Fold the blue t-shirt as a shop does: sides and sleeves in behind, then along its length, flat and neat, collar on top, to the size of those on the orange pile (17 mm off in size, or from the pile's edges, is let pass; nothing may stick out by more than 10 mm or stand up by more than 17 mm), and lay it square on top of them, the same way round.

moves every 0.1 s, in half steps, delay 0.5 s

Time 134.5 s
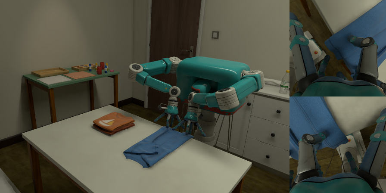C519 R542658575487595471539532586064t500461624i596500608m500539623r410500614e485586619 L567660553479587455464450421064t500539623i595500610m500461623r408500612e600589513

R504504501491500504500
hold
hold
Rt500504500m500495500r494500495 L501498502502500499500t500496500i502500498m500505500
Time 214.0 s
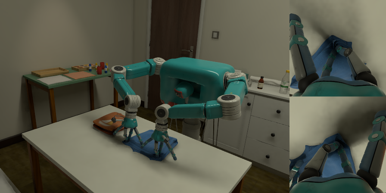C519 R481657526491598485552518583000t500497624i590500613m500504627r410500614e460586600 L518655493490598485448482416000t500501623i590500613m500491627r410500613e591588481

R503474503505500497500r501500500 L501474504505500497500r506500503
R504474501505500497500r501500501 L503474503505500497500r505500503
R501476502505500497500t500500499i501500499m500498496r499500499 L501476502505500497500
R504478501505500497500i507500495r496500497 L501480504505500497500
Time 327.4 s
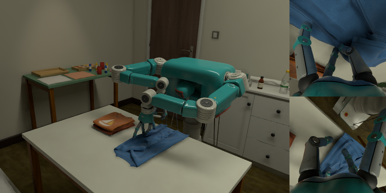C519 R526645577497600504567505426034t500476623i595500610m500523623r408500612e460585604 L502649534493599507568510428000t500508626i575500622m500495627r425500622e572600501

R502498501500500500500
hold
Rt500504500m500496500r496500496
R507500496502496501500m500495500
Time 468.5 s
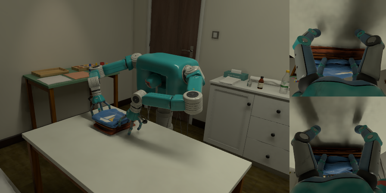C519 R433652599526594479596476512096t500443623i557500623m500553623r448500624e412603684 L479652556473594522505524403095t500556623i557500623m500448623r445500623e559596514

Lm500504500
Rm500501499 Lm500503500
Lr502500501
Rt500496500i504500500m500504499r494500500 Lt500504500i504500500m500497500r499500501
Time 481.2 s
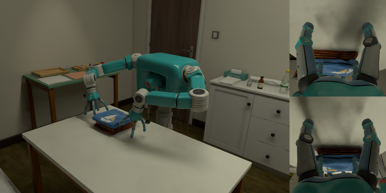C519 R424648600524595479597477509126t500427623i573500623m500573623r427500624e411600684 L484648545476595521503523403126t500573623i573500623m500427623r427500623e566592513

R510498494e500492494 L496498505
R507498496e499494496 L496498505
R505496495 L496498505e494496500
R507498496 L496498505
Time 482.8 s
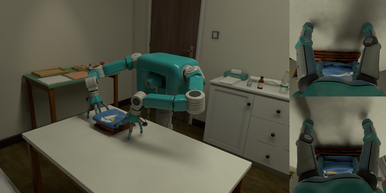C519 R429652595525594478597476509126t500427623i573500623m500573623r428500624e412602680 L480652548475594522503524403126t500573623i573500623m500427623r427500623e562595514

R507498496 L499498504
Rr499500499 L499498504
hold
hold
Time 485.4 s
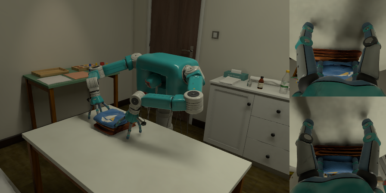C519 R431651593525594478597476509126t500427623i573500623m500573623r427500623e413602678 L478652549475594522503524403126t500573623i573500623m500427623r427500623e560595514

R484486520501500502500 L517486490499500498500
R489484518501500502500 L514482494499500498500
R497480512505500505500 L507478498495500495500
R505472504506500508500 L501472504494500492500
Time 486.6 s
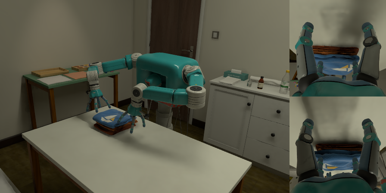C519 R428641599518597483598483507126t500427623i573500623m500573623r427500623e410595680 L483641548482597516504517402126t500573623i573500623m500427623r427500623e561588513

R537456477508500508500 L474458534492500492500
R537460477506500508500 L474460534492500492500
R535466479506500508500 L474464532494500492500
R533470480507502506500 L479470530495500495500
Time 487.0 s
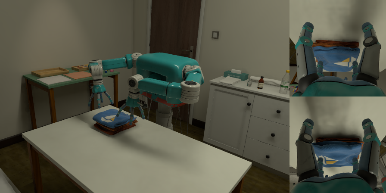C519 R433632597511599490599489506126t500427623i573500623m500573623r427500623e411589673 L481632552489599510505511401126t500573623i573500623m500427623r427500623e553582515

R525476484505502505500 L483476524495500496500
R517482490 L487482517497500497500
R510490494
R504494499
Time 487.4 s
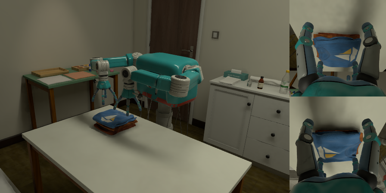C519 R440623592504600496600496506126t500427623i573500623m500573623r427500623e415582662 L476623559496600504506504400126t500573623i573500623m500427623r427500623e540576519

L502498501
hold
R499498502
R495502503 L505500495
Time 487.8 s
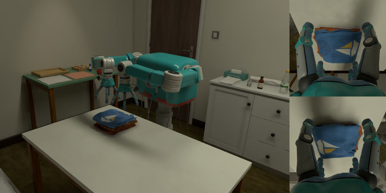C519 R446619588500600500600500505126t500427623i573500623m500573623r427500623e419578655 L472618564500600500506500400126t500573623i573500623m500427623r427500623e533572524

R488504505 L507504490501500502500
R481508507499498498500e491502516 L511508484503500503500
R476510510497498495500 L512510478503500503500
R472514513495500495500 L514514473503500505500
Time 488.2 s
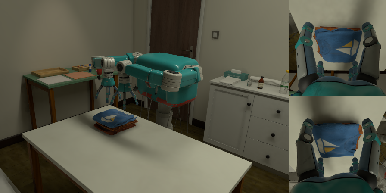C519 R446618588500600499600500505126t500427623i573500623m500573623r427500623e419578655 L472618564500600500506500400126t500573623i573500623m500427623r427500623e532572524

R467520514495500495500 L517520469505500505500
R465520513493500494500 L515520467506500508500
R465522513493500494500 L516522465504500507500
R466522511493500494500 L515524467505500505500
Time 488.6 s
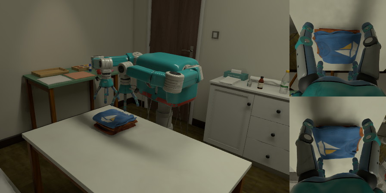C519 R443620589502600499600499506126t500427623i573500623m500573623r427500623e418579657 L473620561498600502506502400126t500573623i573500623m500427623r427500623e535573522

R466524509493500494500 L513524468507500506500
R469524508495500495500 L510524472506500508500
R472524505495498495500 L507526475506500508500
R474524503493498494500 L503526476504500507500
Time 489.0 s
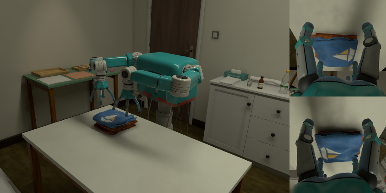C519 R435625592506600494600494506126t500427623i573500623m500573623r427500623e414582664 L476625554494600506506506400126t500573623i573500623m500427623r427500623e543576518

R477526500493500494500 L500526477504500507500
R478528498493500494500 L500528479507500506500
R480530497493500494500 L498530479506500508500
R481530495494500492500 L495532480506500508500
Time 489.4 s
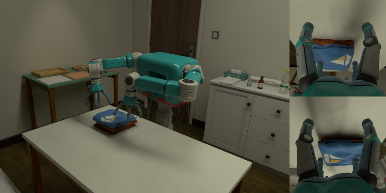C519 R428631593511599490599489506126t500427623i573500623m500573623r427500623e412587670 L478631547489599510505511401126t500573623i573500623m500427623r427500623e551581515

R481532495494500492500 L495532482506500508500
R483530493493500494500 L495530482506500508500
R487528494493500494500 L496528484506500508500
R490524497493500494500 L499526489506500508500
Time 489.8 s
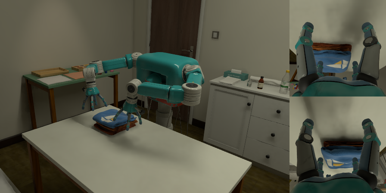C519 R423637593516598485599485508126t500427623i573500623m500573623r427500623e412591673 L478637542484598515505516401126t500573623i573500623m500427623r427500623e556585514

R492520498493500494500 L499522496505500505500
R499516498 L500516500503500503500
R505514497 L497514503
R507510496 L496512505
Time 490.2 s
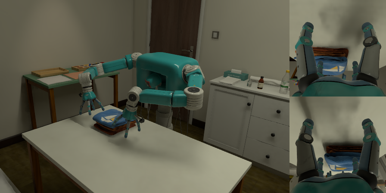C519 R419644591521596482598480508126t500427623i573500623m500573623r427500623e412596674 L476644538479596519503520402126t500573623i573500623m500427623r427500623e559590514

R507508496 L496508507
R507504496 L496502507
R507500496 L496498507
R507496496 L496496505
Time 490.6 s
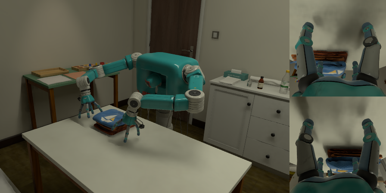C519 R417649590525594478597476509126t500427623i573500623m500573623r427500623e413600675 L476649537475594523502524403126t500573623i573500623m500427623r427500623e561594514

R508496494 L497498503
R510496494 L497498503
R507498496 L497496503
R507496496 L496496505
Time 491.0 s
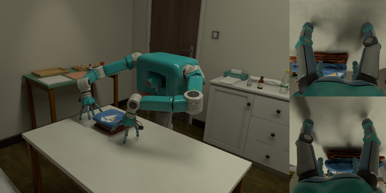C519 R419652589525594478597476509126t500427623i573500623m500573623r427500623e414601674 L474652538475594523502524403126t500573623i573500623m500427623r427500623e560595514

R507496496
R507496496 L499498504
R507498496 L496498505
R507498496 L496496505
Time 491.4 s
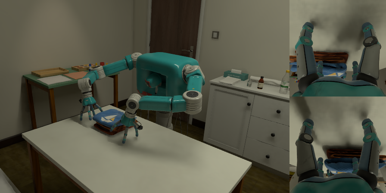C519 R420652587525594478597476509126t500427623i573500623m500573623r427500623e414601672 L473652539475594523502524403126t500573623i573500623m500427623r427500623e559596515

R507498496 L497496503
R508498494 L497498503
R508498494 L498498506
R507498496 L498498506
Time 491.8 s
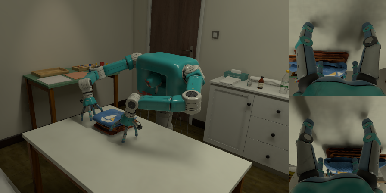C519 R422652586525594478597476509126t500427623i573500623m500573623r427500623e415602671 L473652539475594523503524403126t500573623i573500623m500427623r427500623e558596515

R509498496 L496496505
R510498494 L497496503
R507498496 L497498503
hold
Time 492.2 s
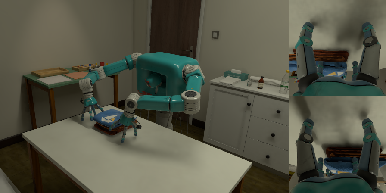C519 R423652585526594478597476509126t500427623i573500623m500572623r427500623e415602670 L472652540475594523503524403126t500573623i573500623m500427623r427500623e557596515

R502498501
hold
hold
Lm500500499
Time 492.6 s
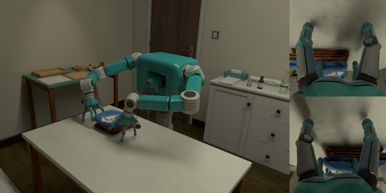C519 R424652584526594478597476509126t500427623i573500623m500573623r427500623e416602669 L471652541475594523502524403126t500573623i573500623m500427623r427500623e556596516

L502496501
R500496500
R499494502 L504494499
R499492504500502500500 L505494497
R496492505 L507494496
R493492509 L509492496m500500501
R491490510 L510490494
R486488515 L513488491498500499500
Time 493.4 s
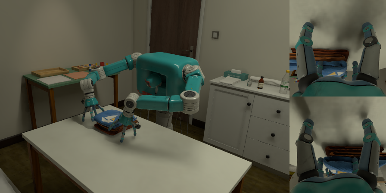C519 R425652584526594478597476509126t500427623i573500623m500573623r427500623e416602669 L471652541475594523502524403126t500573623i573500623m500428623r427500623e556596516

R482488520499500502500 L517488490
R483486522501500502500 L517486492
R488484520e488482513 L514484496499500498500
R500478515505500505500e490480507 L510478501495500495500e497480497
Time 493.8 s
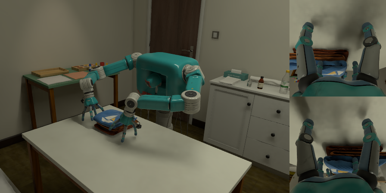C519 R424651585525594478597476508126t500427623i573500623m500573623r427500623e415601670 L472651540475594523502524403126t500573623i573500623m500427623r427500623e557595515

R509472511506500508500 L506470510492500492500
R518464509508500508500 L505462518492500492500
R526462511508502508500 L507460527492500492500
R528458510508500508500 L506458531492500492500
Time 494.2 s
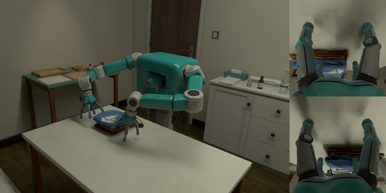C519 R420649589524594478597477508126t500427623i573500623m500573623r427500623e414600673 L475649538475594522503523403126t500573623i573500623m500427623r427500623e560594514

R529458508508500508500 L505456533492500492500
R532456503508500508500 L503456532493500490500
R535456500510500509500 L501456534493500490500
R539458494510500509500 L494456538493500490500
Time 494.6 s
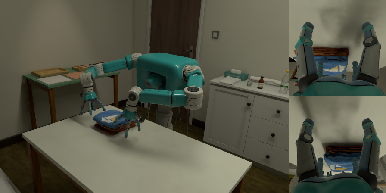C519 R421643591520596482598481507126t500427623i573500623m500573623r427500623e412595674 L477643539480596517504519402126t500573623i573500623m500427623r427500623e558589514

R543458489507500510500 L486456542490500491500
R546458486508500508500 L482458543492500492500
R544460483508500508500 L481460545494500492500
R542464483506500508500 L480464540494500492500
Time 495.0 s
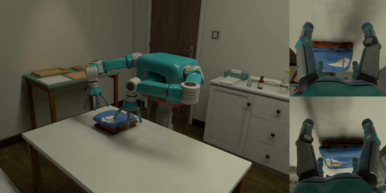C519 R427634593513598488599488506126t500427623i573500623m500573623r427500623e412590671 L478634546487598511505512401126t500573623i573500623m500427623r427500623e553583514

R537470485505500505500 L482470534494500492500
R530476490505500504500 L486476527495500495500
R521482493503500503500 L490482520
R512488495 L497490512498500499500
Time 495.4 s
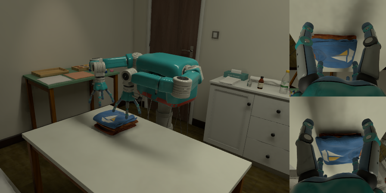C519 R436626591506600495600495505126t500427623i573500623m500573623r427500623e414584663 L475625554494600505506505400126t500573623i573500623m500427623r427500623e543577518

hold
hold
hold
hold
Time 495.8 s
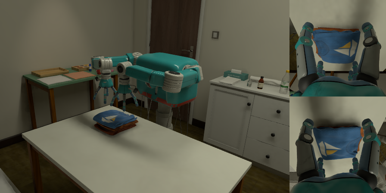C519 R444619588501600500600499505126t500427623i573500623m500573623r427500623e418579655 L472619562499600500506500400126t500573623i573500623m500427623r427500623e534573523

R499502502t500504500i496500500m500496500r505500500 L500500500t500495500i496500500m500504500r505500500
R496506501t500505500i495500500m500495500 L499506498502500501500t500488500i488500500m500512500r513500500
R492512500i495500500m500495500 L497512495t500488500
R489516501498500499500i497500501m500497501r502500501 L498516493t500490500i489500500m500510499r511500500
R489520501t500509502i485500503m500485503r515500503 L496520493501500502500t500494500i490500499m500510499r511500500
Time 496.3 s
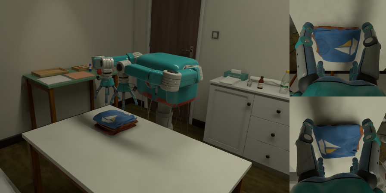C519 R445618587500600500600500505126t500427623i573500623m500573623r427500623e419578654 L471618563500600499506500400126t500573623i573500623m500427623r427500623e532572524

R487522503499500498500t500502501i495500501m500495501r504500501 L494522492t500495500i489500500m500510500r511500500
R485526502499500498500t500510502i483500502m500483502r516500502e495512509 L496524491501500502500t500496500i491500500m500504500r504500500
R485526500t500496499i507500498m500507498r493500498e495510511 L496526493501500502500t500495500i495500500m500505500r504500500
R487526501498500499500 L496528493501500502500t500495500i499500500m500500499r501500500
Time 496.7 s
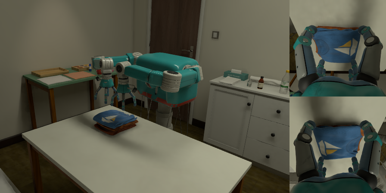C519 R444620587500600500600500505122t500432623i568500623m500568623r432500624e419579655 L471620562500600500506500400112t500562623i563500624m500437624r438500623e532573524

R491528502499500498500t500494498r490500497 L497528495t500498501i490500500m500511500r512500500
R493526504499498498500 L497524497501500502500t500501500i499500500m500503500r502500500
R495524505496498499500 L501524498503500503500t500499500i496500500m500504500r503500500
R495526503 L502526499t500487499i486500498m500515498r514500498
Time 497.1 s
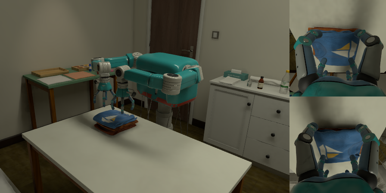C519 R441626587502600499600498505108t500437625i558500625m500558625r440500626e418582657 L469625560498600502506502400095t500555623i552500623m500447623r448500623e533576523

R498526501 L502526501t500497500i502500500m500498500r498500500
R499524504 L501524502i505500500
R499522504 L501524502
R499520502 L502522501
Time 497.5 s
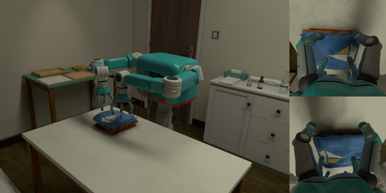C519 R438632587503600498600497506118t500434624i566500624m500566624r434500624e417586658 L468632559497600503506503400085t500552624i545500623m500453623r454500623e534580523

R499520502 L502518501
R501518502 L501516502
R501512502 L499514502
R501508502 L500508500
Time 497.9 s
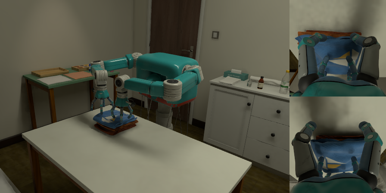C519 R437639587503600496600497506119t500433623i566500623m500566623r433500623e417589660 L468638559496600504506504400078t500547624i544500623m500456623r456500623e535584523

R501506502 L502504501
L502502501
hold
hold
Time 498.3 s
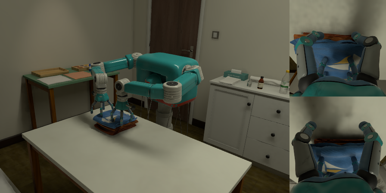C519 R437644587503600496600497506119t500433623i566500623m500566623r433500623e417592660 L468643559496600504506504400084t500549624i548500623m500452623r452500623e535586523

hold
Lr499500499
R500500500 L502500501
R500502500m500501500 L502502501
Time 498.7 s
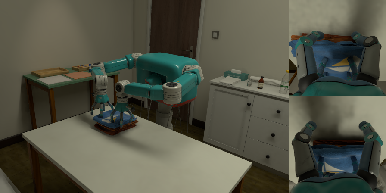C519 R437645588503600496600497506119t500433623i566500623m500566623r433500623e417593661 L468645559496600504506504400084t500549624i548500623m500451623r452500623e535587523

L501502502r499500500
Rm500501500 L501502502r499500500
R502500501m500501500 L502502501
Rm500501499
R502502501 L500500500r499500501
Rr501500501
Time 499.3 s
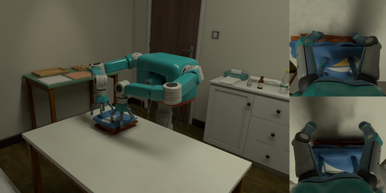C519 R437646588504600496600497506120t500433623i566500623m500567623r433500623e417593661 L468645559496600504506504400084t500549624i548500623m500451623r451500623e535588523

hold
hold
hold
hold
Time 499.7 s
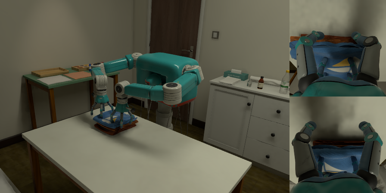C519 R437646588504600496600497506120t500433623i566500623m500567623r433500623e417593661 L468646559496600504506504400084t500549624i548500623m500451623r451500623e535588523

Rm500500501
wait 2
R501500502r500500499 L502500501
R503500503
R505502504 L501500502
R505502505
R505500505m500501499 L503502503r499500500
R507500506
R507502506r501500501 L503500503
R507502506
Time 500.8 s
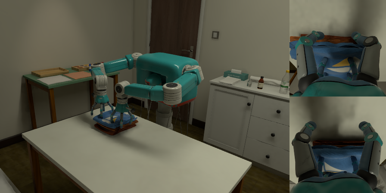C519 R437646588504600496600496506120t500433623i566500623m500567624r433500623e417593661 L468646559496600504506504400084t500549624i548500623m500451623r451500623e535588523

R506500508 L503500503
R506500508m500502500 Lr500500499
R507502506 L503502505m500499500
R507502506m500502500r503500501 L505502505r501500500
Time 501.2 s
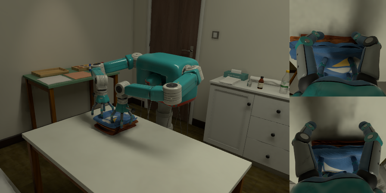C519 R437646588504600496600496506119t500433623i566500623m500566623r433500622e417594661 L468646559496600504506504400084t500549624i548500623m500452623r451500623e535588523

hold
R505502505 L503500503
R505502505r503500501 Lm500498501
Rm500502499
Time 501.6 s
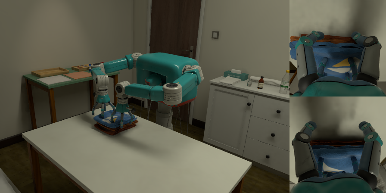C519 R438646589504600496600496506119t500433623i566500623m500566623r432500623e416594662 L468646559496600504506504400084t500549624i548500623m500452623r450500623e535588523

Rr504500501 Lr502500501
hold
Rm500503500 Lm500498500
R503500503t500494500i506500500m500509500r497500502 L503500503t500509499i509500500m500488499r492500500
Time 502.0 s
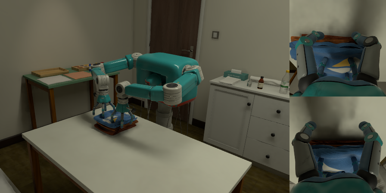C519 R439646590504600496600496505119t500433623i566500623m500566623r432500623e416594662 L469647560496600504506504400084t500549624i548500623m500452623r450500623e535588523

R501496502m500510499r496500501 L503496503t500518499i518500500m500477498r481500499
R501492502i505500500m500509499r496500501 L501492502t500523500i523500500m500467496r472500498
R502488501r497500500 L499488502t500516500m500470493r472500495
R500482500r497500499 L499484502t500507500m500481493r480500494
R500478500m500496501 L501478502m500498499r495500498
R502474501m500495501r500500499 L502472501m500509504r505500502
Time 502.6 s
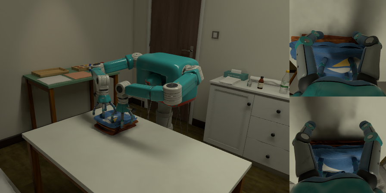C519 R439646590504600496600496505126t500430623i570500623m500571623r431500624e416594662 L469646560496600504506504400092t500553623i552500623m500448623r448500624e535588523

R502470501m500496501 L500470500m500509504r509500504
R502468501502500501500 L499468502498500499500m500507502r508500503
R502466499 L503466503m500502500
R507464498502500501500 L505464505499500498500m500498498
